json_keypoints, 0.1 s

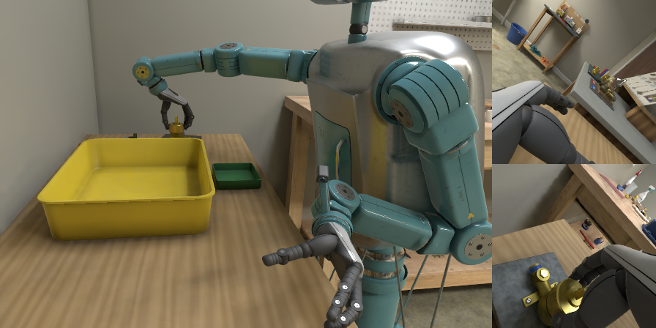R 513 -529 73, 0 -1 -100, -98 -20 0, 45, tips 15 16 124, 22 76 126, 4 77 125. L 362 400 78, 88 46 -13, 47 -87 17, 96, tips 15 12 123, 21 -106 124, 4 -106 125. Base. Camera 522 797 390, -19 -93 -33, -98 18 4
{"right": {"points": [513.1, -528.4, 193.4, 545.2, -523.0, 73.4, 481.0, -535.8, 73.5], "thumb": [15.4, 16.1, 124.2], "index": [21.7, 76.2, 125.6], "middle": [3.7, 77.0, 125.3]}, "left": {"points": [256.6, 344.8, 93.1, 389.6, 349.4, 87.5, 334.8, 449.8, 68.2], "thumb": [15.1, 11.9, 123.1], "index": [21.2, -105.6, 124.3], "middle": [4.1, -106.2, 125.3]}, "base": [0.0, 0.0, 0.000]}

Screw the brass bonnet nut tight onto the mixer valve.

{"right": {"points": [513.6, -529.3, 193.4, 538.9, -524.6, 73.4, 488.4, -536.0, 73.4], "thumb": [15.4, 17.1, 124.2], "index": [21.7, 75.2, 125.6], "middle": [3.7, 76.0, 125.3]}, "left": {"points": [256.4, 344.8, 93.2, 389.5, 349.3, 87.8, 334.7, 449.7, 68.4]}, "base": [-0.1, 0.0, 0.000]}
